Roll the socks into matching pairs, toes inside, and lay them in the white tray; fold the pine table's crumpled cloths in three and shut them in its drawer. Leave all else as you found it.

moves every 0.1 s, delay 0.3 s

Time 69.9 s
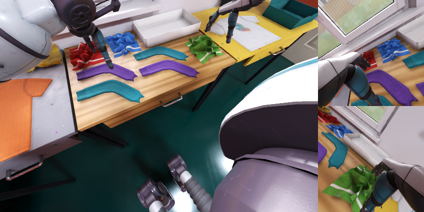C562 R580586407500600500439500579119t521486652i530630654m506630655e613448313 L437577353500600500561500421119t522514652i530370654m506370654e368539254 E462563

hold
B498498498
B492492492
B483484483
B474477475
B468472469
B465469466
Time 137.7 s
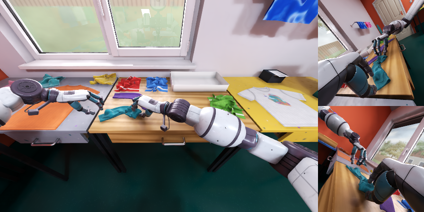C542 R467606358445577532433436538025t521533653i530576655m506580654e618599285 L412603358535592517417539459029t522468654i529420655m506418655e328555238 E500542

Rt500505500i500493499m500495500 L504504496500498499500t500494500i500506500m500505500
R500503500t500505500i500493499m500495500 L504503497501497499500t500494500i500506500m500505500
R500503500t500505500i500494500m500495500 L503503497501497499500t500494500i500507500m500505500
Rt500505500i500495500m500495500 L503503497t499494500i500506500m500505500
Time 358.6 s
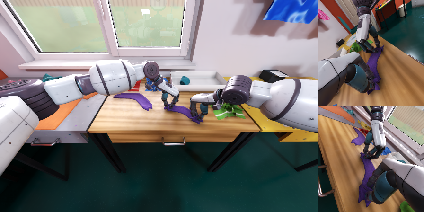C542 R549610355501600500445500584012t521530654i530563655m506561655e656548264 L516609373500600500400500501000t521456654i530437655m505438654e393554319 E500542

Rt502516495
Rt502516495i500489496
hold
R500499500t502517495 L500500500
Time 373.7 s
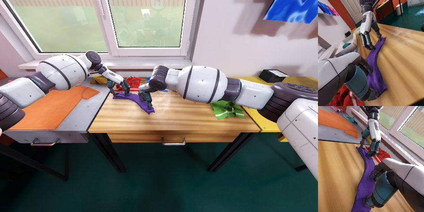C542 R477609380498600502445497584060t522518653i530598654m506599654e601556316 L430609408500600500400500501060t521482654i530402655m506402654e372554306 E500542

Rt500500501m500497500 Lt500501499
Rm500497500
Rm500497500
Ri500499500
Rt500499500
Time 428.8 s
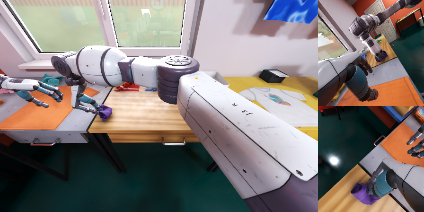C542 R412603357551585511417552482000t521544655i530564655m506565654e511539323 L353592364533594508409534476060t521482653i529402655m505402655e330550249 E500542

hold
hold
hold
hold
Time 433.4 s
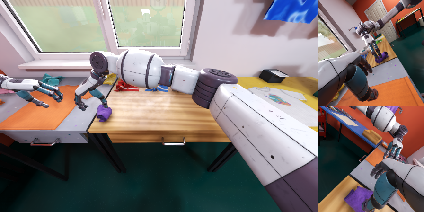C542 R412596358500600500401500487090t521503653i530613655m506613655e545550329 L353592364533594508409534476060t521482653i529402655m505402655e330550249 E500542

hold
hold
hold
R502502500t500499500i500501500m500502500
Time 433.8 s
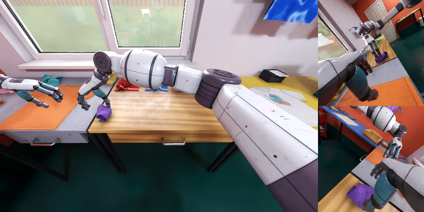C542 R414596358500600500401500487090t521503653i530613655m506613655e546550329 L353592364533594508409534476060t521482653i529402655m505402655e330550249 E500542

R504505500500501500500t500495500i500505500m500505500e506499500
R506508500m500505500
R507510500500501500500
R506513500
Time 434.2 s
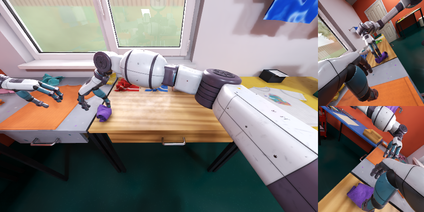C542 R415597358500600500401500488093t521501653i530615655m506615655e547550329 L353592364533594508409534476060t521482653i529402655m505402655e330550249 E500542

R504514500500501500500
R502515499
R501515500
R501514500
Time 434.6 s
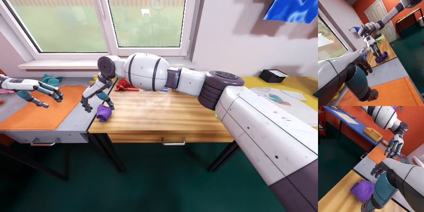C542 R417601358500600500401500489100t521498653i530618655m506618655e550553328 L353592364533594508409534476060t521482653i529402655m505402655e330550249 E500542

R501513500
R501511500e500502500
R500508500
hold
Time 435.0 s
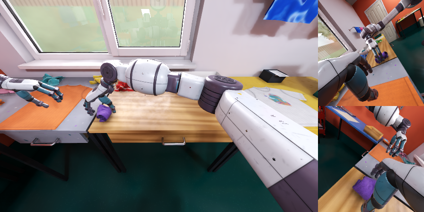C542 R417607358500600500401500489100t521498653i530618655m506618655e550556328 L353592364533594508409534476060t521482653i529402655m505402655e330550249 E500542

hold
hold
hold
hold
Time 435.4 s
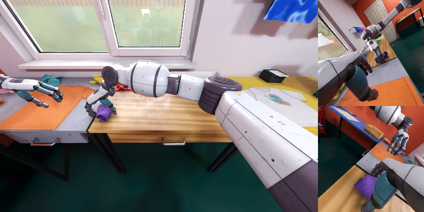C542 R417609358500600500401500489100t521498653i530618655m506618655e550556328 L353592364533594508409534476060t521482653i529402655m505402655e330550249 E500542

Rt500504500i500496500m500497500
Rt500508500i500493500m500493500
Rt500510500i500490500m500490500
Rt500511500i500490500m500489500
Rt500511500i500489500m500489500
Rt500511500i500489500m500489500
Rt500510500i500489500m500489500
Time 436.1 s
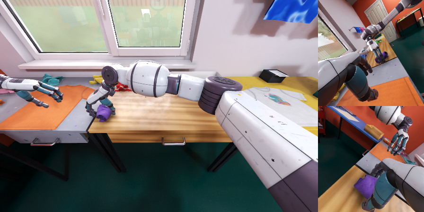C542 R417609358500600500401500489080t521508653i530608655m506608655e550556328 L353592364533594508409534476060t521482653i529402655m505402655e330550249 E500542

Rt500509500i500489500m500489500
Rt500509500i500489500m500489500
Rt500509500i500495500m500495500
Rt500508500i500495500m500495500
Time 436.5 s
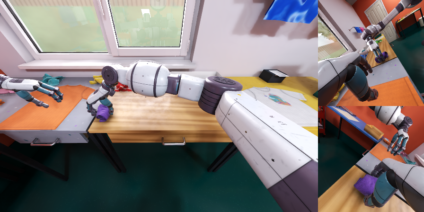C542 R417609358500600500401500489053t521520653i530594655m506594655e550556328 L353592364533594508409534476060t521482653i529402655m505402655e330550249 E500542

Rt500501500m500498500
Rt500500499i500495499m500496499
Rt500501499i500496499m500496499
hold
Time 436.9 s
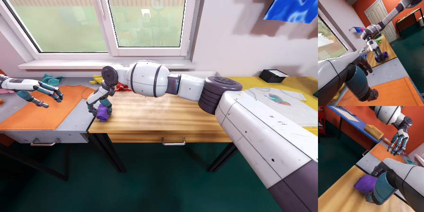C542 R417609358500600500401500489038t521528653i530586655m506587655e550556328 L353592364533594508409534476060t521482653i529402655m505402655e330550249 E500542

hold
R501500500
hold
hold
hold
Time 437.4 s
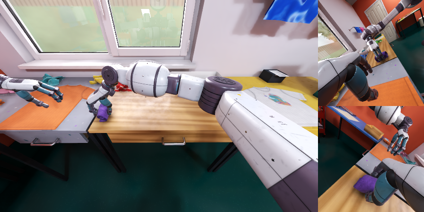C542 R417609358500600500401500489034t521529652i530583654m506583654e550556328 L353592364533594508409534476060t521482653i529402655m505402655e330550249 E500542

hold
R501500500
R501499500
hold
R500499500
R500499500
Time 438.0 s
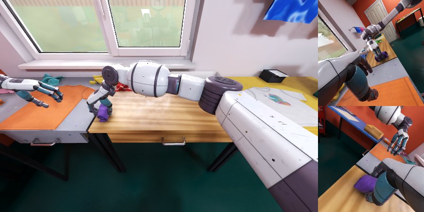C542 R418609358500600500401500489034t521529652i530583654m506583654e551556328 L353592364533594508409534476060t521482653i529402655m505402655e330550249 E500542

R500498500
R500498500
R500498500
R500498500
R500497500
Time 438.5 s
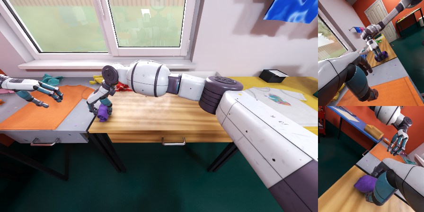C542 R418608358500600500401500489034t521529652i530583654m506583654e551556328 L353592364533594508409534476060t521482653i529402655m505402655e330550249 E500542

hold
R500498500
R500498500
R500498500
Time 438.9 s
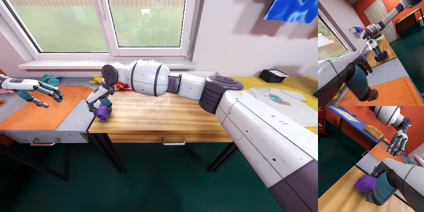C542 R418607358500600500401500489034t521529652i530583654m506583654e551556328 L353592364533594508409534476060t521482653i529402655m505402655e330550249 E500542

R500499500
R500499500
R500498500
hold
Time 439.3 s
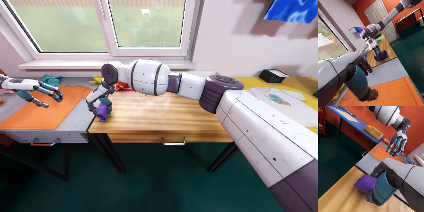C542 R418607358500600500401500489034t521529652i530583654m506583654e551555328 L353592364533594508409534476060t521482653i529402655m505402655e330550249 E500542

hold
hold
R500499500 Lt500497500i500503500m500504500
R500497500 Lt500495500i500505500m500506500
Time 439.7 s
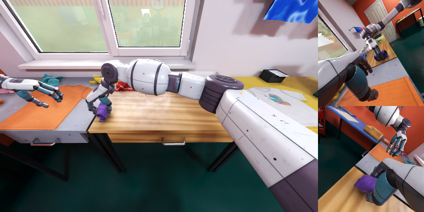C542 R418606358500600500401500489034t521529652i530583654m506583654e551555328 L353592364533594508409534476060t521482653i529402655m505402655e330550249 E500542

R500494500
R501492500 L501500500500499500500t500496500i500505500m500505500
R501490500 Lt500496500i500504500
R502489501500501500500 L502500500t501492499i500505499m500504499
R502489501 L503499500500499500500t500500499i500501500m500501500
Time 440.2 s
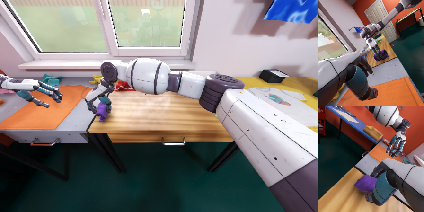C542 R418605358500600500401500489034t521529652i530583654m506583654e551555328 L353592364533594508409534476051t521478653i529406655m505407655e330550249 E500542

R502489501500501500500 L503499500t500498500i500502500m500501500
R504487501500502500500 L502499500500499500500t499502501i500499501m500499500
R507486503e508489501 L503499500500499500500
R514485506500503500500e514487501 L504498500500498500500
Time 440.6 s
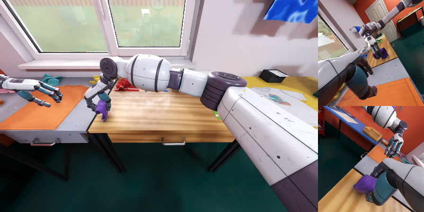C542 R419600358500600500400500490034t521529652i530583654m506583654e552552328 L354592364533594508410534474043t522474653i529410654m505411655e330550248 E500542

R521483509500505500500 L504497501500497501500
R529481512500507500500 L505497501500496501500
R534480515499508500500 L506496502500496501500
R540480518499510500500e535486497 L506496502500496501500
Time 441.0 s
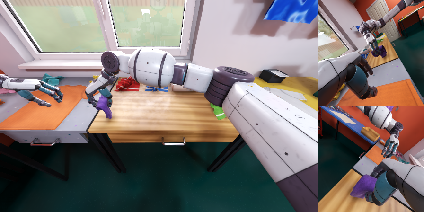C542 R424593361500600500400500495033t521529652i530583654m506583654e558547329 L356591364532594509410533472045t521475654i529410655m505410654e329549246 E500542

R543481519500510499500e538484495 L506495502500495501500
R547481521500511499500e539486493 L506495502500495501500
R548481521500511500500e540489491 L507494503500495501500
R549484522500511500500e538490490 L507495503500495501500
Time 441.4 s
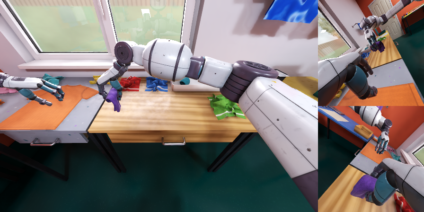C542 R440585367500600500400500509033t521529652i530583654m506583654e572542327 L358589365530595511412532466045t521475654i529410655m505410654e328548243 E500542

R548487522500511500500e535491490 L508496504500494501500
R546489523499511499500e532492489 L508496504500494501500
R544492521499511499500e530494489 L508496504499494501500
R542494521500510500500e529495488 L509495504499494501500
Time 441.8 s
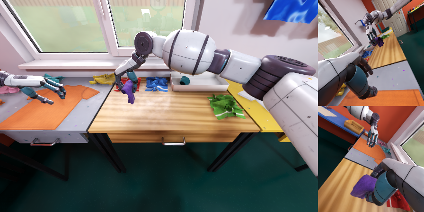C542 R461578377499600501403499525033t521529652i530583654m506583654e588538323 L361587366527595513414530459045t521475654i529410655m505410654e327546241 E500542

R541498520500510500500 L510496505499494501500
R540497521500510499500 L511495506500494501500
R540499521500511499500 L511496507500494502500
R540498521500511499500e523496488 L512496508499493502500
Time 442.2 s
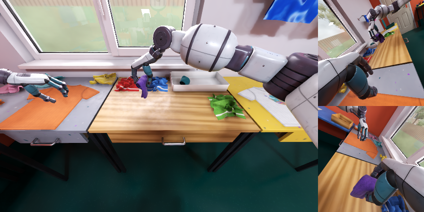C542 R479576385499600500408499539033t521529652i530583654m506583654e600536318 L365586368525596514418528451045t521475654i529410655m505410654e327545240 E500542

R539499520500510500500e519495490 L512495509499494501500
R525499513501506500500 L508497506500496500500
R509499505 L503499502
R499500500
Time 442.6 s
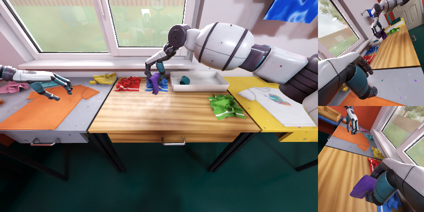C542 R494575393500600500414500552033t521529652i530583654m506583654e607535315 L369584371521597514421525444045t521475654i529410655m505410654e327545240 E500542

R498499500500500499500 L499500500500500500500
hold
hold
hold
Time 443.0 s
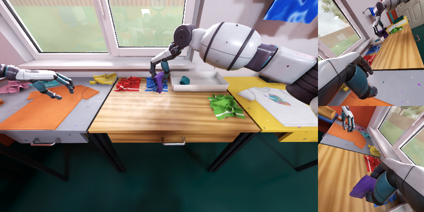C542 R498575395500600500416500555033t521529652i530583654m506583654e610535313 L370584372521597515423526442045t521475654i529410655m505410654e327545240 E500542

R517499509500505500500 L506498504499497501500
R534499519500510500500 L512497509499494502500
R545499524500512500500i500499500e518498489 L517495513499492502500
R545500524500511500500e516497490 L519495513498492502500e502497508
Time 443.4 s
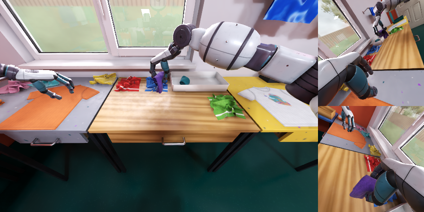C542 R500575396501600500418500557033t521529652i530583654m506583654e611535312 L371583373520597515423525441045t521475654i529410655m505410654e327545241 E500542

R543498524500511500500e514497491 L518495514498492502500
R541499523500512500500t500501500e512498492 L516495514499492502500
R541500523500512500500m500499500e510498493 L517496514499492502500
R542499524501511500500e510498492 L518496514498492502500
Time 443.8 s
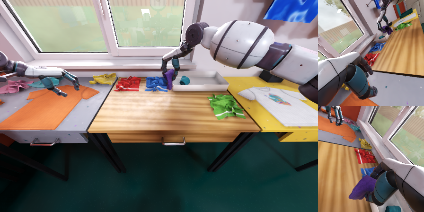C542 R518574406500600500428500570033t521529652i530582654m506583654e617534308 L378581378515598514430521432045t521475654i529410655m505410654e328544245 E500542

R542499524501510500500i500499500e507499495 L518497515498492502500
R540500524500510499500t500501500e504499497 L517497515498492501500
R539501524500510499500e503499498 L517497515498492501500
R538500523500510499500e503498497 L517498515498492502500
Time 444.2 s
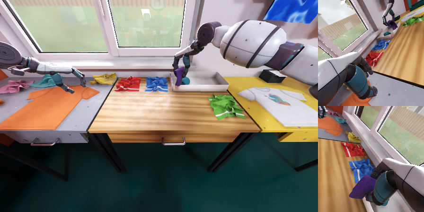C542 R534574415500600500439500579032t521530652i530582654m506582654e620534306 L384580383512599513437517424045t521475654i529410655m505410654e330544249 E500542

R538499522501509500500m500499500e502498499 L517498515498493502500
R537499522501508500500t500501500i500499500 L516498514498494502500
R535500522501508499500 L515499513498494502500
R533501522500507499500 L515499513498494501500
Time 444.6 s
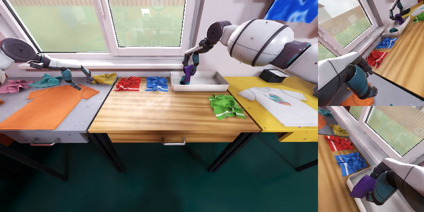C542 R550573424500600499451501587031t521530652i530581654m506582654e622533305 L391579389508599510446513417045t521475654i529410655m505410654e332544256 E500542

R532503521501507500500t500501500 L514501513498494501500
R532506520502506500500i500499500m500499500 L514501513498494502500
R531508520502506500500e496501503 L513500513498494502500
R530510520502506500500t500501500e495501503 L513500514497495501500
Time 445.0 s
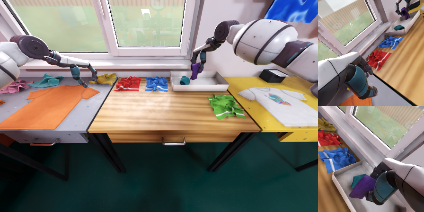C542 R567573435500600500462500592029t521531652i530580654m506581654e620533306 L398578395505600507454509412045t521475654i529410655m505410654e337544266 E500542

R529512519503505500500 L513502514497495501500
R528514518503505500500i500499500 L513502513497495501500
R526514518503505500500t500501500 L512502512498496502500
R523511516503504500500m500499500 L511501511498496501500
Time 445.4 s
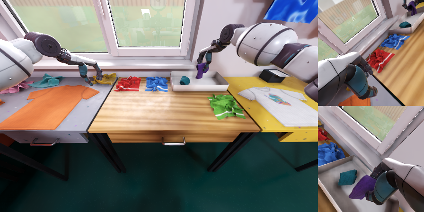C542 R578577442499600502469498595028t521532653i530580654m506581654e618534307 L403579400503600504460505408045t521475654i529410655m505410654e340544272 E500542

R516509512 L508501509498497501500
R512506508502501500500t500501500i500499500 L505501506
R506503504501501500500 L503501503
Rt500501500m500499500 L501500500500499500500
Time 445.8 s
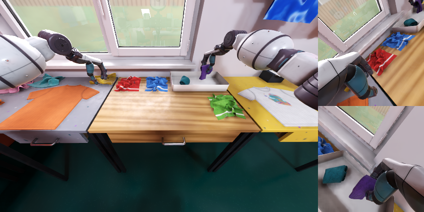C542 R589583450498600506474494596027t521532653i530579654m506580654e615538310 L408579405501600500467500406045t521475654i529410655m505410654e346544281 E500542

Rt500501500
Ri500499500
Rt500501500
Rm500499500
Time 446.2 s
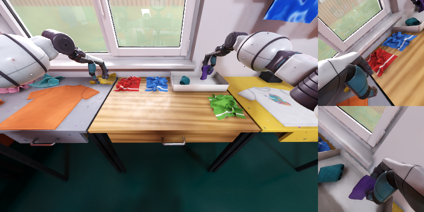C542 R591583451498600507475493597025t522533653i530578654m506579654e614539310 L409580406501600499468500405045t521475654i529410655m505410654e347544282 E500542

Rt500502500i500499500
hold
Ri500499500m500499500
Ri500499500
Rt500501500m500499500
Ri500498500m500499500
Rt500502500
Rt500501500m500499500
hold
Rm500499500
hold
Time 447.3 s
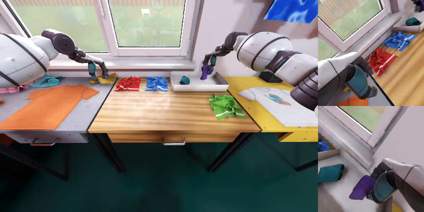C542 R591583451499600507475493597021t522535653i529576654m506577654e614539310 L409580406501600499468500405045t521475654i529410655m505410654e346544282 E500542

R500501501501500500500
R499502502503500501500
R499505504506500502500
R500508505509500502500t500499500
R499511506511500503500e515512489
R499512505512500503500
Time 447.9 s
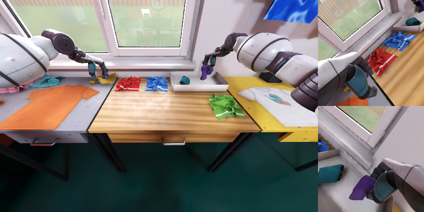C542 R590584452497599511475489596021t522535653i529576654m506577654e616541309 L409580406501600499468500405045t521475654i529410655m505410654e347544282 E500542

R500515502511500503500
R500516499510500503500
R501517497509500503500t500501500
R501517496507500502500
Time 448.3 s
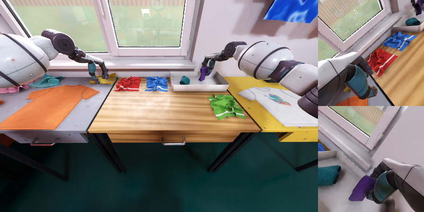C542 R590589454494596526476473593022t521534653i529576654m506577654e622546304 L409580406501600499468500405045t521475654i529410655m505410654e346544282 E500542

R501517495
R501515494499500500500
R502513492494500499500
R503511490490500498500
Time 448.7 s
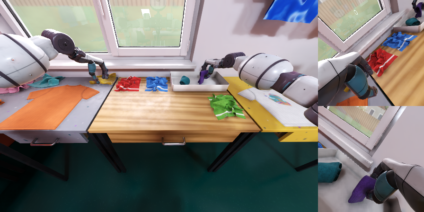C542 R590596453492593535477464590021t521534653i529575654m506577654e627552299 L409579406501600499468500405045t521475654i529410655m505410654e346544282 E500542

R502509490487500497500e493488507
R502508492486500496500e488488511
R501507493486500496500e485491513
R501508494486500496500e482493515
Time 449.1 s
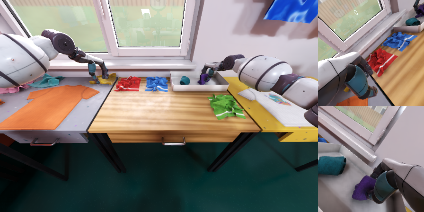C542 R591602449494597524476476594021t521534653i529575654m506577654e626551300 L409579406501600499468500405045t521475654i529410655m505410654e346544282 E500542

R501506495485500496500e478490516
R501504496485500496500
R500502498487500496500
R500503498489500497500
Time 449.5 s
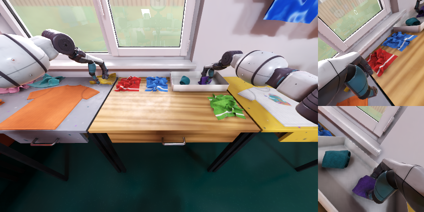C542 R592604446499600506475493597021t521534653i529575654m506577654e621548304 L409580406501600499468500405045t521475654i529410655m505410654e346544282 E500542

R500502499492500498500
hold
R500500500499500499500 L500500500
hold
